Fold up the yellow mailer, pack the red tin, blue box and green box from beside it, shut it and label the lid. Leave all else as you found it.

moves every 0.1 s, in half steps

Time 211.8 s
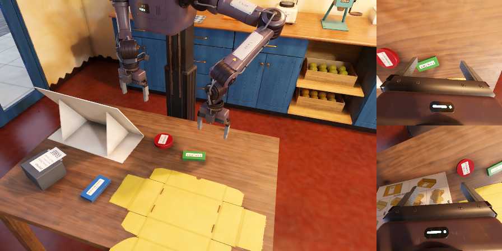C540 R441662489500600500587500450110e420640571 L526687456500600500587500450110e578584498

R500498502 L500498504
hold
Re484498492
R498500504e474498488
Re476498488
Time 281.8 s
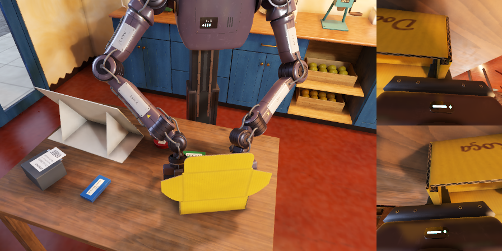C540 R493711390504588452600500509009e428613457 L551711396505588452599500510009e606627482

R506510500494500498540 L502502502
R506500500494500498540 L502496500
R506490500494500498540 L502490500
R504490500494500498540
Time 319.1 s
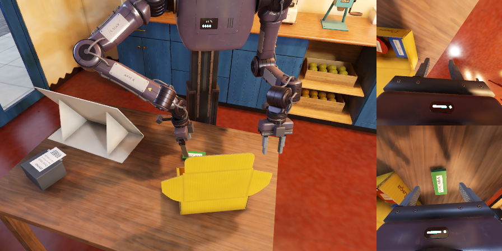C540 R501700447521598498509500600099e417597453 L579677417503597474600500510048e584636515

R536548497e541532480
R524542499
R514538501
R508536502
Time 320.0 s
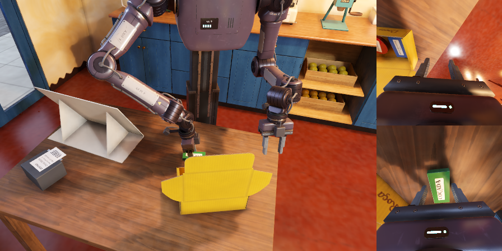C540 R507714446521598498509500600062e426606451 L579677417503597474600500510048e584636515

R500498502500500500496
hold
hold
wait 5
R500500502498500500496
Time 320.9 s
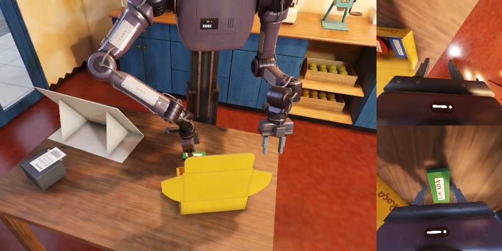C540 R507713446521598498509500600058e426606450 L579677417503597474600500510048e584636515

hold
R500498502500500500496
hold
R502498500500500500496
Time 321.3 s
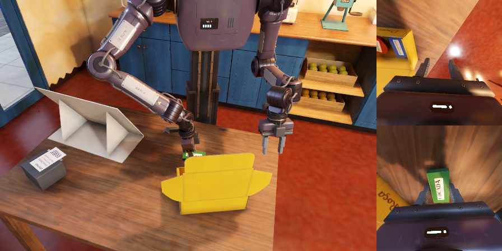C540 R507713446521598498509500600050e426606451 L579677417503596474600500510048e584636515

R500500502
R500500502500500500496
hold
hold
hold
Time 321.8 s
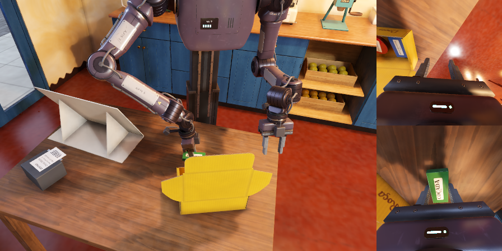C540 R507713446521598498509500600045e426606451 L579677417503597474600500510048e584636515

R500464502500500500506
R502428498500502500500
R511414484500512500500e489472484
R523420469500522500500
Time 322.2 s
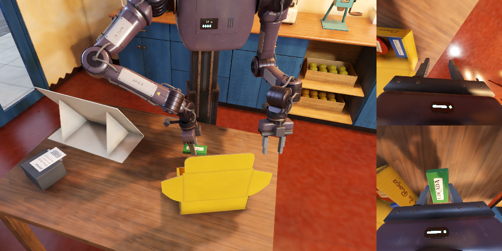C540 R508699444521598497515500599045e423602449 L579677417503596474600500510048e584636515

R530434457500530500500
R534450453500536500500
R532462453500538500500
R528472457500536502500
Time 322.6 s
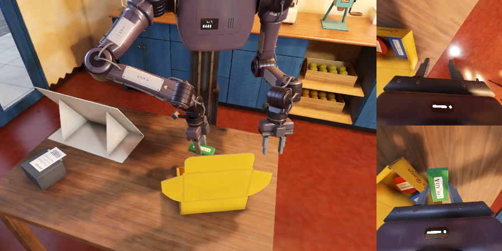C540 R515689433519598492541500591045e428601445 L579677417503597474600500510048e584636515

R527478461500536500500
R525482463500538500500
R521488467500538500500
R519492467498536500500
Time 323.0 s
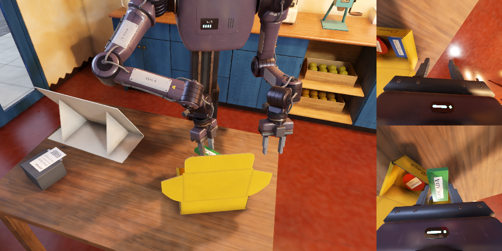C540 R520686425516598487565500576045e434604442 L579677417503597474600500510048e584636515

R519494467498536500500
R521494467500538500500e537506485
R521496465500538500500
R523496461500536500500
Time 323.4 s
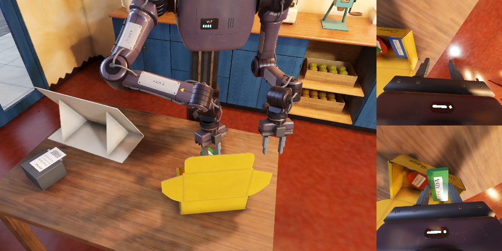C540 R524685417511598483584500555045e442605439 L579677417503596474600500510048e584636515

R525498461500536500500
R526500459498536500500
R526500457498536500500
R528500455500536500500
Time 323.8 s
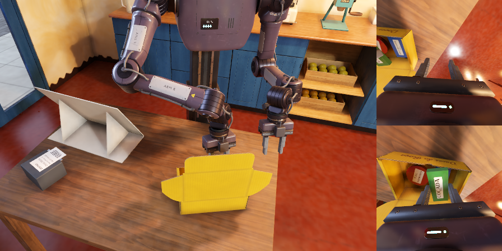C540 R530685407506598480595500530045e452608437 L579677417503596474600500510048e584636515

R524500459500532500500
R521500467498528500500
R515498477498520500500
R509496486500512500500
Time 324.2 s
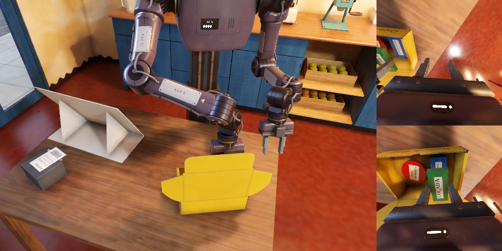C540 R534686400502598479599501512045e461608435 L579677417503597474600500510048e584636515

R502496494500506498500
hold
R498500502
hold
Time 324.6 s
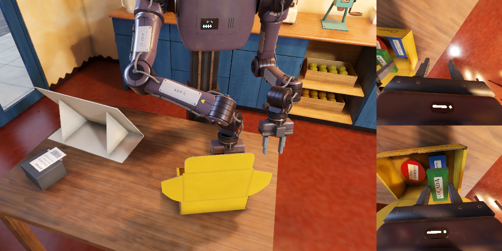C540 R534686399502598479600500510045e461608435 L579677417503596474600500510048e584636515

R500504502
R500526502
R500552504
R500564504e510508506
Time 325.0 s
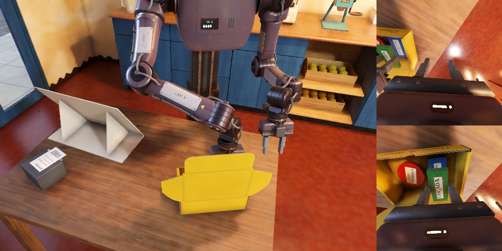C540 R535694399502598479600500510045e462610436 L579677417503597474600500510048e584636515

R500564504
R500556502
R498548504
R500534502
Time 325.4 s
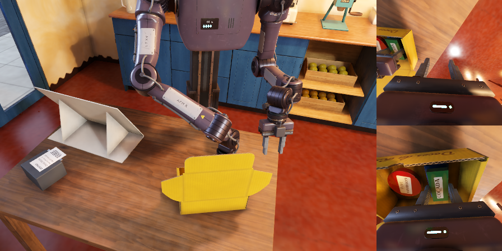C540 R535706400502598479600500510045e464612438 L579677417503596474600500510048e584636515

R500524502
R498512502
hold
hold
hold
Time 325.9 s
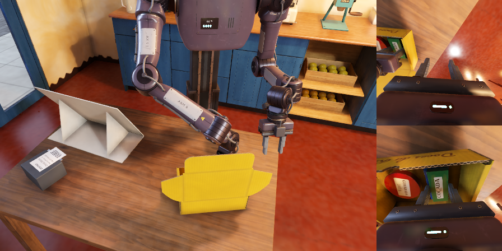C540 R535708399502598479600500510045e466612438 L579677417503596474600500510048e584636515

R500500500
hold
hold
hold
R500498502
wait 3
R498498502
R498498502500500500511
hold
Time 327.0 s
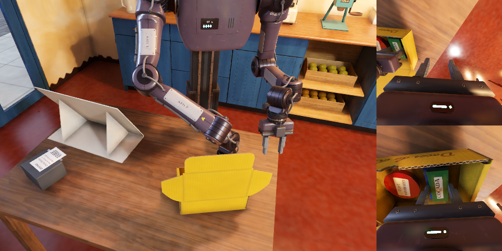C540 R535707399502598479600500510045e466612438 L579677417503597474600500510048e584636515

hold
hold
hold
hold
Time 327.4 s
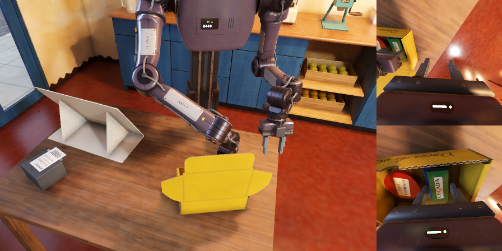C540 R535707399502598479600500510056e466612438 L579677417503597474600500510048e584636515

R498482502 L496494490496506500500
R496452502 L489486468488518500500
R496428502 L482480455482528503500
R498420504 L482480451482530503500
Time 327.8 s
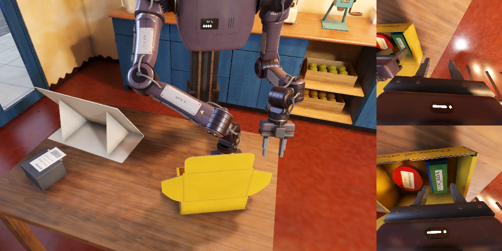C540 R535698400502598479600500510056e463611437 L577675411498594467600501498048e587636512

R490424506504494496500 L482480453482530503500
R478436509508484490500e452478490 L482478457482530503500
R466450511511476484500 L481476463484532503500
R460464512511474480500 L481476465486532503500
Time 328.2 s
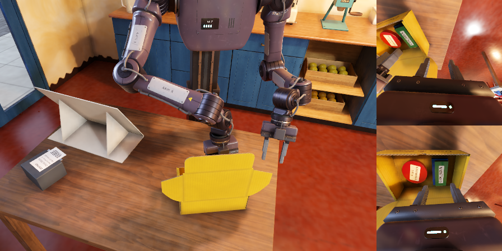C540 R530683401514598486597490523056e452607436 L573670400486589456596501471048e591636506

R452472508509472480500 L483476469486532505500
R446472502503470478500 L485476473488532504500
R440468494497470478500 L489476478488532504500
R433468487493472480500 L491476482490532504500e520492457
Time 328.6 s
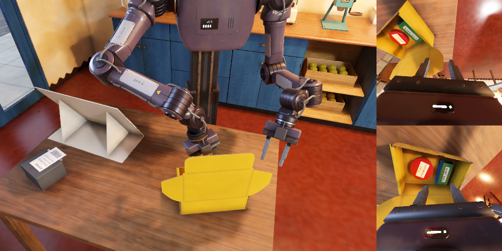C540 R517677401532594491587475543056e433603442 L569665394472584453586501449048e591635499

R431468481489474482500 L496476488492534502500e540486454
R427468473483474483500 L500474492494534504500e554480454
R427468469479474487500 L500476488496532504500e554476452
R427468469478474489500 L495480476496528504500e546472448
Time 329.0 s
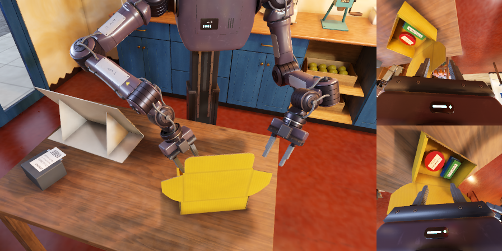C540 R501670395544589487573473563056e417595451 L569660391458581459570500429048e601632489

R427468467476476491500 L487496470498518504500e538472457
R427468465474478495500 L479522471500508502500e531478473
R431468469472478499500 L477536475e515488483
R433468471470478501500 L479536481e500498490
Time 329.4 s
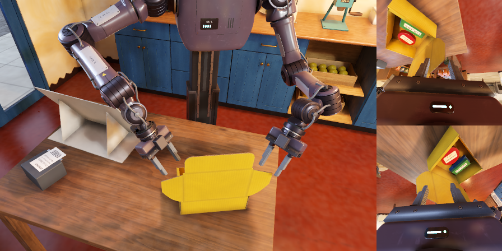C540 R485663387550584478560485579056e407586459 L564665384455580461566501425048e608627483

R443470466472480501500 L486528489
R458474458476484501500 L490518492
R486492456482490501500 L496510496
R517520465
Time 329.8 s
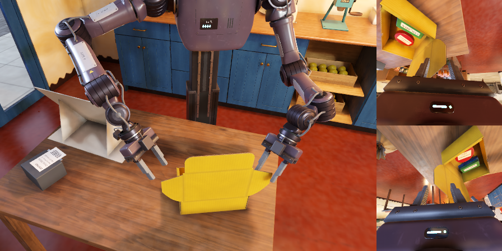C540 R478661378552580470551499586056e404583462 L562669382455580461566501425048e606627482

R531536477498498502500
R529536485 L502498502
R522528491
R516520495
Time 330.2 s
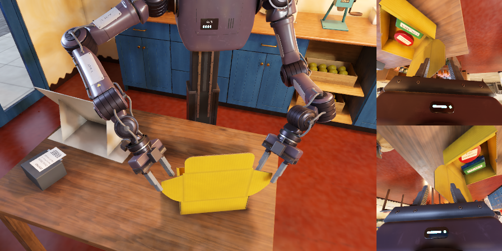C540 R484668374552580470551499586056e410589457 L562669382455580461566501425048e606628482

R510510500
hold
hold
hold
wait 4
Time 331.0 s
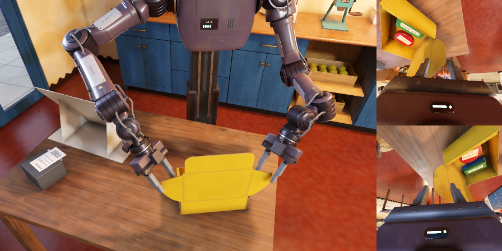C540 R484669374551580470551499586056e411590456 L562669382455580461566501425048e606628482

R502496510500500500460 L498498510500500500460
R505496518500500500460 L495498516500500500460
R505498522500500500460 L495500520498500500460
R505498522500500500460 L495500520
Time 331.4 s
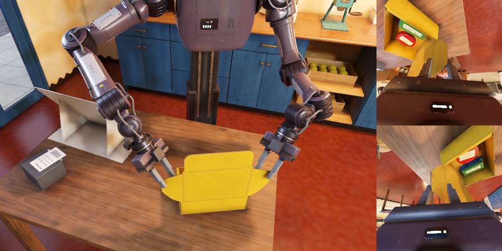C540 R485669377551581470551499586032e410589457 L561669385455580460566500425030e606628485

R505498520500500500461 L493498518500500500463
R507498520 L493498518
R505500520 L497500516
R503500518498504500500 L497500518500496500500
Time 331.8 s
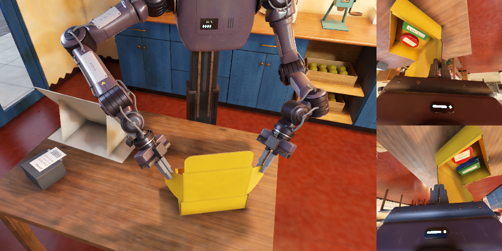C540 R487668381552580470550499586002e408589459 L559669389455580461566500425006e606629487

R501502516498518500500 L495500518498482500500
R503502520498532500500 L495500516496468498500
R505502522496538500500 L493502518494462500500
R507502520496540498500 L491502518494460500500
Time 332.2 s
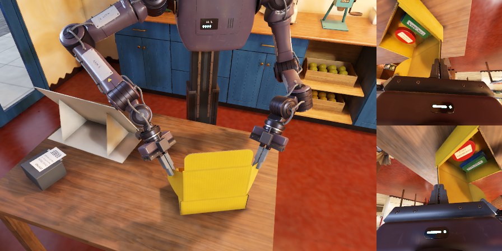C540 R488669385544578457568502573002e406589464 L557669392465579449581498442002e604632498

R509502518498540498500 L491502514496460500500
R511502514498540498500e504512502 L490502510496460502500
R513504514496538498500 L488502510494462502500
R513504514496538498500 L488502510494462502500
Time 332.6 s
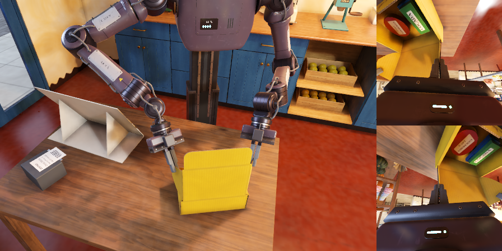C540 R490669388530576443587503550002e406591466 L554669394482576438595497468002e605633508

R515504513496538496500 L486502511494462502500
R514504511498538496500 L486502509496462504500
R516504509498538496500 L484502507496462504500
R516504509496536496500 L484502507494464504500
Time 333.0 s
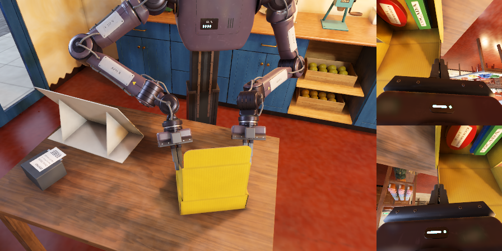C540 R493670390514573433598501522002e409598466 L550670396499573432600498497002e610631502

R516506511490530494500e525524483 L484506511488470504500
R513510518484524495500e529518473 L487510515484474503500
R511514522480516495500e531520473 L489512518478482501500
R507518524478508495500e533526477 L493516520476492501500
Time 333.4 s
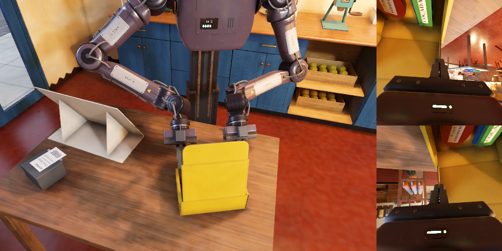C540 R495672393505563422600498505002e415603461 L548672399511563423599500514002e609629492

R503520524474502497500e535532485 L495520522472498499500
R503524526472500497500e540540496 L497522524470498497500
R501524524470500499500e540546512 L497524522470498497500
R501526524468498499500e539552529 L499526522468500497500
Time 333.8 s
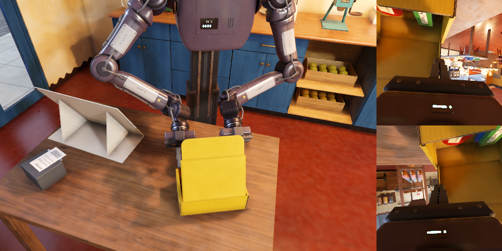C540 R494676398505545411600497504002e424612461 L548676403512545411599501515002e606631495

R501528522468498499500e537552539 L499528520468500497500
R501528518468500499500e542552544 L499530518468500499500e461516521
R503526516470500497500e544548546 L499528516470500499500e451516530
R503524514474500499500e542542544 L499526514474500499500e447516530
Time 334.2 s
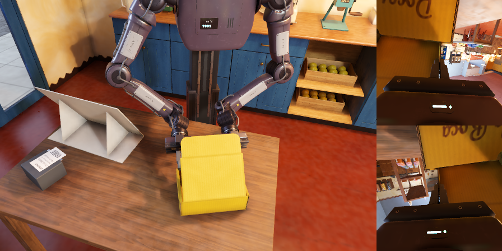C540 R494683402507518402600496506002e433623470 L547683407513518402599503514002e598634500

R502518510480502499500e537532539 L498520512480500499500e453512524
R502512508486502501500e527522531 L498516508486500499500e463508515
R502508504492500500500e517512519 L498510506492500500500e474504509
hold
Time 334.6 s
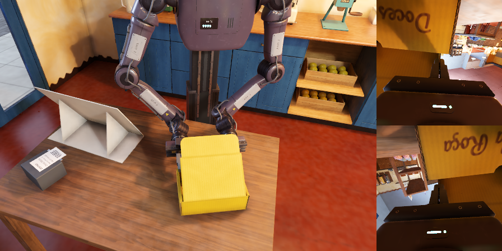C540 R494686403507508401600495507002e439629477 L547686409513508401599503514002e590636503

hold
R502498502
hold
R502498502500502502540
R502498500500502502540
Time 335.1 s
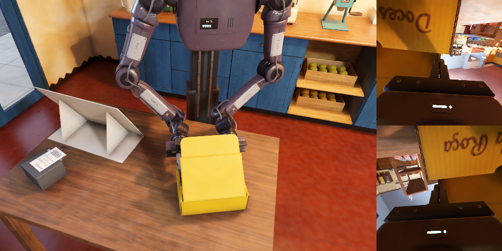C540 R494686403507508401600495506002e440629477 L547686409513508401599503514002e590636504

R502498500500500502540e498502510
R502498500500500502540e497502514
R502498502500500502540e498502512
R500500506502502502538e498502512
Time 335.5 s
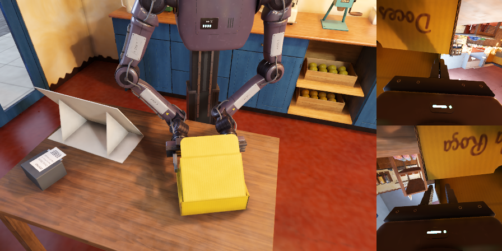C540 R494686403507508401600496507037e439629480 L547686409513508401599503514002e590636504

Re498502512
R500498506500500500500
R499496522e495500522
R494494550e488500546
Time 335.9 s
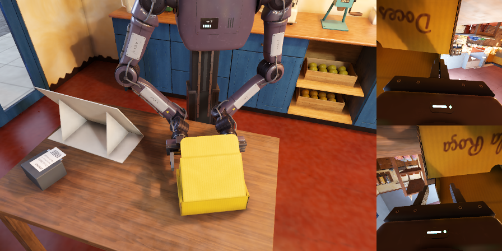C540 R494686406506509401600496506054e439629483 L547686409513508401599503514002e590636504

R476492561502496506500e462488555
R448488546507488516500e426464547
R431484525511482524500e403440532
R434480508513480526500e404428508
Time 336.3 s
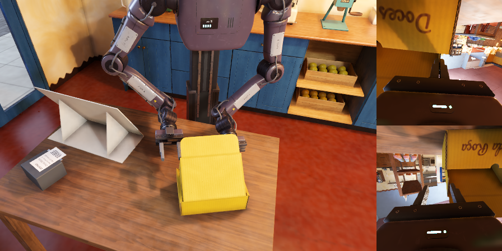C540 R483683415514517403598508516054e425622493 L547686409513508401599503514002e590636504

R448476500513478528500
R468472495513478528500
R482470495515480527500
R492468494515480527500
